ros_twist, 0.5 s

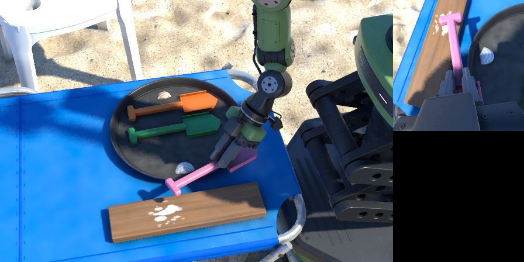R 401 -78 383, 60 21 -77, 34 -94 0, 17. Camera 660 782 1544, -15 -63 -76, -97 23 0

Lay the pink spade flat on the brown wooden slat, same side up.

twist: {linear: {x: -0.060, y: 0.134, z: -0.026}, angular: {x: -0.01, y: -0.01, z: 0.36}}
gripper: {position: 0.000}
